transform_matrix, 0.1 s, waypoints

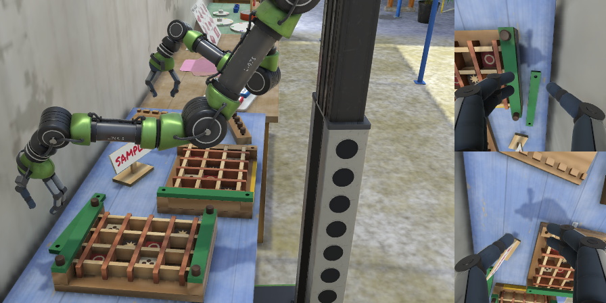R 438 -390 239, -1 0 -100, -99 -15 1, 48, tips 0 -33 145, 12 32 147, -12 32 147. L 689 286 201, 0 0 -100, 97 -25 0, 47, tips 0 33 146, 12 -31 146, -12 -31 146. Base. Camera 261 1351 914, -3 -88 -47, -100 3 1
right matrix: 0.148 -0.989 -0.005 0.438 -0.989 -0.148 0.002 -0.390 -0.003 0.005 -1.000 0.239; gripper: 0.048; thumb: 0.000 -0.033 0.145; index: 0.012 0.032 0.147; middle: -0.012 0.032 0.147
left matrix: 0.245 0.970 0.002 0.689 0.970 -0.245 -0.001 0.286 -0.001 0.002 -1.000 0.201; gripper: 0.047; thumb: 0.000 0.033 0.146; index: 0.012 -0.031 0.146; middle: -0.012 -0.031 0.146
base: 0.000 0.000 0.000

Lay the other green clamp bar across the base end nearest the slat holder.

right matrix: 0.154 -0.988 -0.005 0.438 -0.988 -0.154 0.002 -0.388 -0.003 0.005 -1.000 0.240; thumb: 0.000 -0.032 0.146; index: 0.012 0.033 0.147; middle: -0.012 0.031 0.147
left matrix: 0.245 0.970 0.002 0.689 0.970 -0.245 -0.002 0.288 -0.001 0.002 -1.000 0.200; gripper: 0.048
base: -0.002 -0.008 0.000
